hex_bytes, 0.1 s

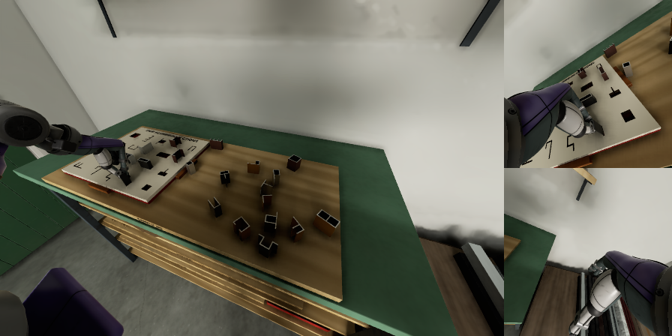R 422 27 -7, 0 100 0, 67 0 74, 96, tips 15 -12 123, 21 106 124, 4 106 125, -13 107 122. L -370 321 363, 1 100 -1, -22 -1 -98, 0, tips 15 -37 125, 17 -50 125, 6 -44 68, -10 -41 61. Base. Head 27 40. Camera 392, 0 64 77, 100 0 0

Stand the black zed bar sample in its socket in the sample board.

8008008008008008000008008008008008008008008008008008008007FD801811800800800FFF800800800800800800800800800800800800800800800800800
